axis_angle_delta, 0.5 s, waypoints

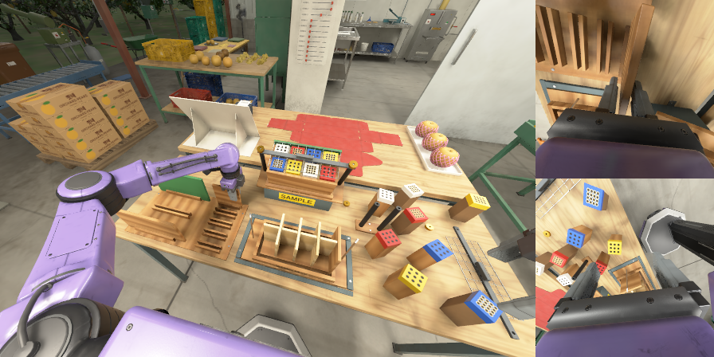R 307 -379 322, 0 1 -100, -94 35 0, 94. L 545 250 92, 0 0 -100, 100 -4 0, 27. Base. Head 13 47. Camera 128 17 677, 67 15 -73, 22 -98 0

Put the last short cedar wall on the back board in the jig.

right position: 0.0 0.0 0.0
left position: 0.0 0.0 0.0; rotation: -0.37 -0.92 -0.10 0.4; gripper: 0.0
base: 0.0 0.0 0.0
